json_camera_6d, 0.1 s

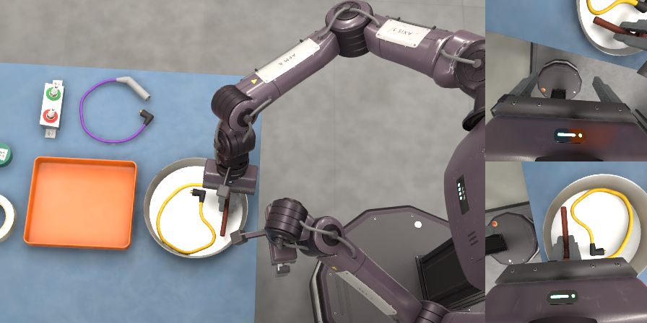R -35 98 1568, -10 69 72, -99 -14 0, 10. L 71 175 1483, -4 32 95, -12 -94 32, 110. Camera 1563, 4 -32 -95
{"right": {"position": [-0.035, 0.098, 1.568], "rotation": [-0.106, 0.713, -0.694, -0.990, -0.143, 0.005], "gripper": 0.010}, "left": {"position": [0.071, 0.175, 1.483], "rotation": [-0.992, 0.098, -0.077, -0.118, -0.941, 0.317], "gripper": 0.110}}

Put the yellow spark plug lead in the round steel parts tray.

{"right": {"position": [-0.036, 0.102, 1.580], "rotation": [-0.105, 0.712, -0.694, -0.990, -0.142, 0.004], "gripper": 0.000}, "left": {"position": [0.071, 0.175, 1.483], "rotation": [-0.992, 0.098, -0.078, -0.118, -0.942, 0.316], "gripper": 0.110}}
